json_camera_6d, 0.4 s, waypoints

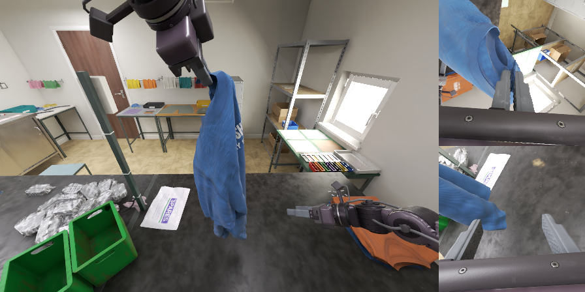R 286 243 549, -69 22 69, 72 16 68, 76. L -28 -141 300, 30 26 92, -12 -94 31, 4. Base. Head 0 32. Camera 831, 0 -85 -53
{"right": {"position": [0.286, 0.243, 0.549], "rotation": [-0.039, -0.963, 0.267, 0.720, 0.159, 0.675], "gripper": 0.076}, "left": {"position": [-0.028, -0.141, 0.300], "rotation": [-0.946, 0.201, 0.253, -0.119, -0.944, 0.307], "gripper": 0.004}, "base": [0.000, 0.000, 0.000], "head": [0.001, 0.560]}

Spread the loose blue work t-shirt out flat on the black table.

{"right": {"position": [0.286, 0.262, 0.553], "rotation": [0.151, -0.865, 0.479, 0.706, 0.433, 0.560], "gripper": 0.076}, "left": {"position": [-0.028, -0.141, 0.299], "rotation": [-0.946, 0.202, 0.254, -0.120, -0.945, 0.305], "gripper": 0.000}, "base": [0.000, 0.000, 0.000], "head": [0.001, 0.562]}
